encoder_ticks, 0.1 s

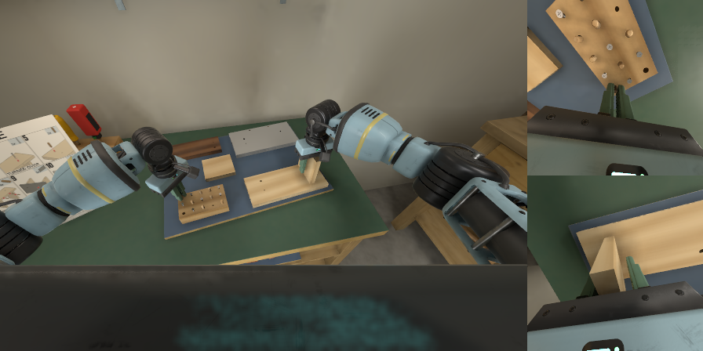R joints 80 21 -79 64 -107 86 -157, 562 -159 71, 0 1 -100, -32 95 1, 40. L joints 59 44 -58 99 63 -96 -71, 450 264 64, 0 0 -100, -89 45 0, 6. Torso joints 513. Base. Head 0 50. Camera 95 0 584, 64 0 -77, 0 -100 0
2958,2286,1152,2773,831,3026,264,40,2718,2548,1387,3176,2764,956,1241,6,513,0,0,2048,2047,2617

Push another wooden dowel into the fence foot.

3006,2304,1169,2816,858,3082,284,40,2746,2542,1397,3194,2783,921,1248,0,513,0,0,2048,2047,2617
